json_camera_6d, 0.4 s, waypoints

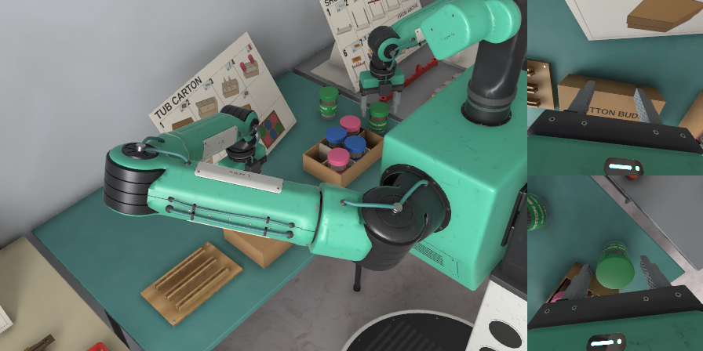R 322 -183 1563, 7 73 68, 99 -12 3, 78. L -41 38 1354, 7 73 68, 70 -52 48, 64. Base. Camera 1028, -7 -73 -68
{"right": {"position": [0.322, -0.183, 1.563], "rotation": [-0.106, -0.671, 0.733, 0.992, -0.123, 0.031], "gripper": 0.078}, "left": {"position": [-0.041, 0.038, 1.354], "rotation": [-0.708, -0.443, 0.550, 0.702, -0.522, 0.484], "gripper": 0.064}, "base": [0.000, 0.000, 0.000]}

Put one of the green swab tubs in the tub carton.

{"right": {"position": [0.322, -0.181, 1.564], "rotation": [-0.106, -0.672, 0.733, 0.992, -0.122, 0.031], "gripper": 0.049}, "left": {"position": [-0.041, 0.038, 1.355], "rotation": [-0.708, -0.443, 0.550, 0.702, -0.523, 0.484], "gripper": 0.064}, "base": [0.000, 0.000, 0.000]}
